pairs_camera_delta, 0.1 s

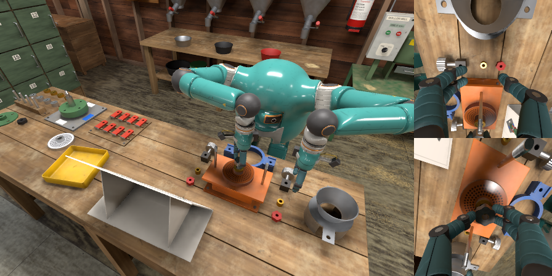R 118 82 777, 0 75 66, 1 -66 75, 27, tips 0 -20 144, 12 24 146, -12 24 146. L 297 138 709, 1 75 66, -45 59 -67, 55, tips 0 37 145, 12 -36 147, -12 -36 147. Base. Camera 726, -1 -76 -66

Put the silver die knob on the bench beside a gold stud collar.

R: position x=-2 y=-23 z=-19 rotation rx=+0.0 ry=+0.3 rz=+0.3 grip=-15 thumb thumb_x=+0 thumb_y=+27 thumb_z=-14 index index_x=+0 index_y=-21 index_z=-7 middle middle_x=+0 middle_y=-23 middle_z=-8 | L: position x=+0 y=-1 z=+0 grip=-9 thumb thumb_x=+0 thumb_y=-8 thumb_z=-1 index index_x=+0 index_y=+6 index_z=-1 middle middle_x=+0 middle_y=+6 middle_z=-1 | base forward=+0 left=+0 turn_left=+0.0
